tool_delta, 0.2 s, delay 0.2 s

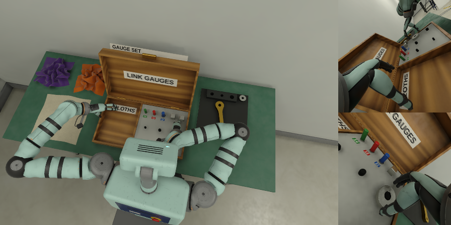R 33 1028 287, 3 100 -3, 19 2 98, 66, tips 12 0 105, 18 79 105, 3 78 105. L -327 980 379, 24 97 9, -90 26 -36, 81, tips 13 10 103, 18 -89 104, 3 -90 105. Base. Camera 1107, 0 93 36, 100 0 0

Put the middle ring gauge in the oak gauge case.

R455508477499501500501t500499500m500501500 L500500500i500500500
